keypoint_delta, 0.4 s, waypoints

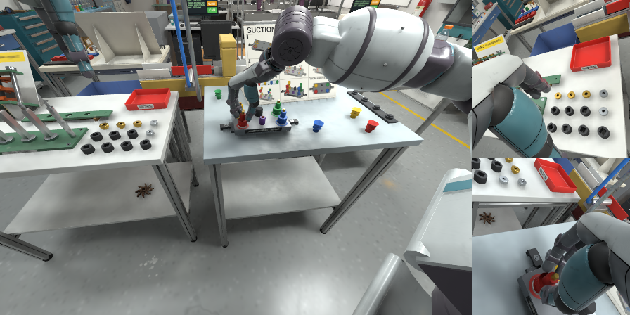R 24 302 505, 2 100 1, -72 1 69, 20, tips 21 38 153, 34 78 154, 8 78 154. L -333 114 410, 0 100 0, 62 0 -78, 119, tips 22 14 152, 30 -130 154, 6 -130 154. Base. Camera 379, 0 71 71, 100 0 0

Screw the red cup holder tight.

R501500503513500521482500475t500499500i500500500m500501500 L500500500 B500500500
